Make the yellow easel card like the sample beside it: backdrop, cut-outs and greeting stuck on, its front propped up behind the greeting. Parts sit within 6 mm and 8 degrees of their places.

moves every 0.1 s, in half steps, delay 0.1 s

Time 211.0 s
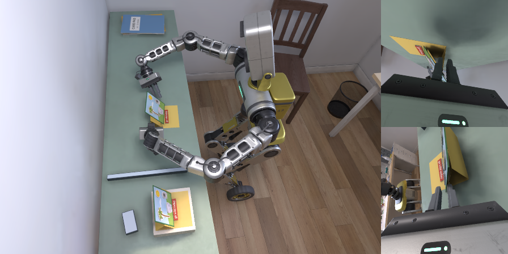C556 R472776482544558431415552490015e513726543 L466774433487565575401494488011e537736358

hold
hold
hold
L496512514500502496500
L494524526500504494500
L493526527
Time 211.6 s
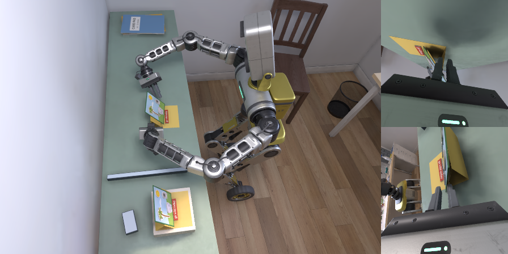C556 R472776481544558431415552490015e513726543 L466776434488565575401496489011e536736360

L495522522501500498500
L498520521
L498518521
L499510513
hold
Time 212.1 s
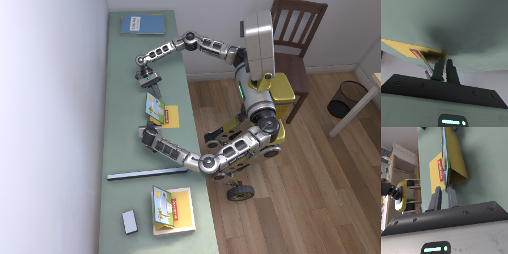C556 R472776481544558431415552490015e513726543 L465782441491565575401498490011e533740365

L500500500
L498500499500500500489e500494500
Le497490501
hold
L500500500
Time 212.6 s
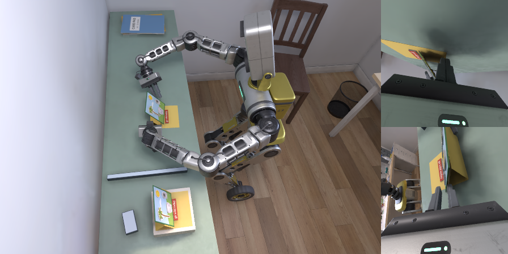C556 R472776482544558431415552490015e513726543 L464782441491565575401498490000e533739366

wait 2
L502500501498500510500
R500500500500500500515 L504500500498500521500
L504500500498500525500
L504500500497500523500
L504500502498500514500
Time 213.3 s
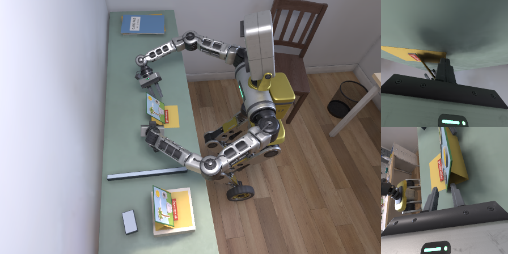C556 R472776481544558431415552490030e513726543 L465782441483565574402485490000e535739362

R497498501
R491488511
R482478521496502498500
R474470520486510496500
R469468513478516491500
